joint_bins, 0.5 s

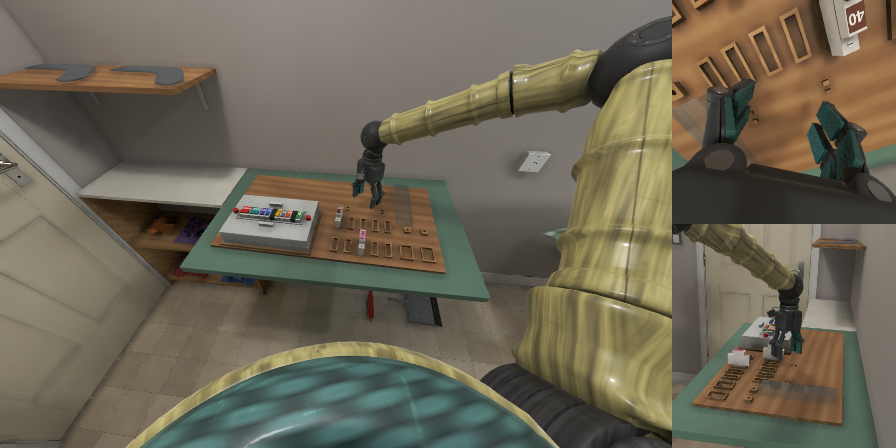R joints 127 40 38 104 -65 -60 -76, 744 -264 97, 0 2 -100, 87 49 0, 76. Torso joints 598. Base. Head -12 46. Camera 129 -18 628, 68 -14 -72, -21 -98 0

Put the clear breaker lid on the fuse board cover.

123 150 128 110 120 116 26 173 129 128 128 128 128 128
